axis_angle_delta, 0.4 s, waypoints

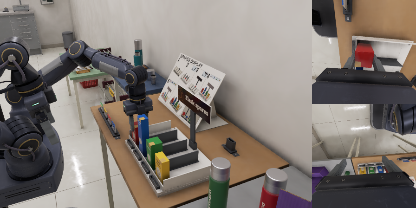R 165 -381 293, 20 0 -98, 0 100 0, 110. L 492 -158 100, -1 0 -100, 100 0 -1, 49. Base. Camera 181 -1093 667, 35 83 -43, 92 -40 -3

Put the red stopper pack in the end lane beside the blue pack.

right position: 0.0 0.0 0.0
left position: -0.1 0.0 -0.2; rotation: -0.68 -0.52 0.52 0.3; gripper: 4.7
base: 0.0 0.0 0.0
